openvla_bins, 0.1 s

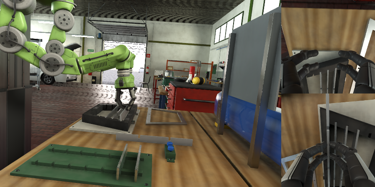R -70 67 997, 7 99 11, -100 6 7, 0, tips 18 -8 146, 18 9 146, -18 8 146, -18 -8 146. L -98 10 1400, -8 99 13, 99 9 -6, 46, tips 18 31 131, 18 -31 131, -18 -31 131, -18 31 131. Base. Camera 288, 8 -99 -12

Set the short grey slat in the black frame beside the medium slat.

119 126 141 128 127 127 0 128 128 128 128 128 128 128 128 128 128 128 128 128 128 128 128 128 128 92 128 128 128 128 128 128 128 128 128 128 128 128 128 128 128
